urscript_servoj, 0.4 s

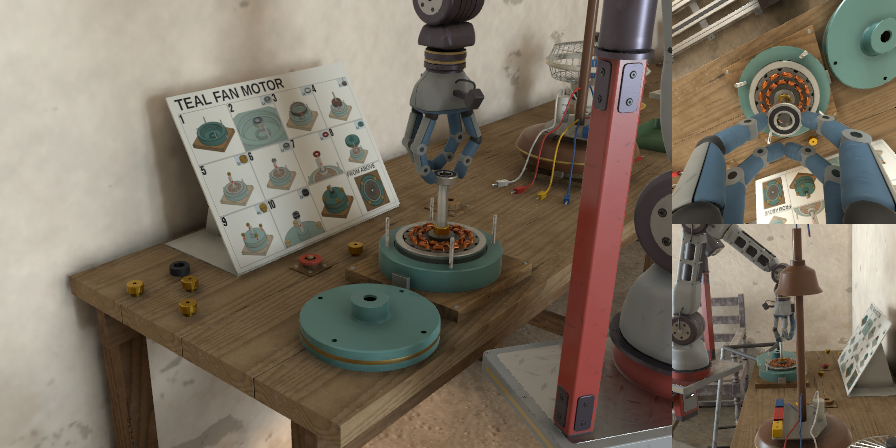R joints -27 6 124 0 50 -75, 672 180 175, 1 1 -100, -20 98 0, 34, tips 18 -24 147, 18 26 147, -18 6 141, -18 -6 141. Torso joints 298. Base. Camera -348 608 530, 90 -23 -38, -26 -97 0
servoj([-0.4641, 0.1037, 2.1605, 0.0013, 0.8677, -1.3054])
rq_move(187)
set_thumb([0.018, -0.024, 0.147])
set_index([0.018, 0.026, 0.147])
set_middle([-0.018, 0.006, 0.141])
set_ring([-0.018, -0.006, 0.141])
set_torso([0.298])
set_base([0.000, 0.000, 0.0000])

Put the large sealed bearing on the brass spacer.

servoj([-0.4640, 0.1053, 2.1616, 0.0016, 0.8652, -1.3057])
rq_move(177)
set_thumb([0.018, -0.028, 0.147])
set_index([0.018, 0.029, 0.147])
set_middle([-0.018, 0.009, 0.141])
set_ring([-0.018, -0.010, 0.141])
